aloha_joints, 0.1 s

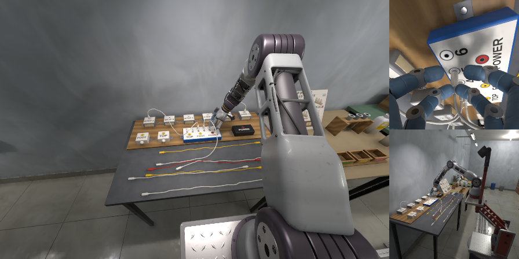R joints 10 59 84 -140 -42 -26, 882 -9 81, 11 42 -90, -96 26 0, 22, tips 18 -19 131, 18 19 130, -18 9 146, -18 -8 146. Torso joints 517. Base. Head -6 45. Camera 231 182 692, 71 -7 -70, -10 -100 0
[0.178, 1.030, 1.461, -2.446, -0.739, -0.454, 0.18, 0.018, -0.019, 0.131, 0.018, 0.019, 0.130, -0.018, 0.009, 0.146, -0.018, -0.008, 0.146, 0.517, 0.000, 0.000, 0.000, -0.100, 0.780]

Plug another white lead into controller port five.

[0.177, 1.048, 1.453, -2.448, -0.730, -0.453, 0.18, 0.018, -0.019, 0.131, 0.018, 0.020, 0.131, -0.018, -0.004, 0.140, -0.018, 0.004, 0.140, 0.517, 0.000, 0.000, 0.000, -0.101, 0.780]
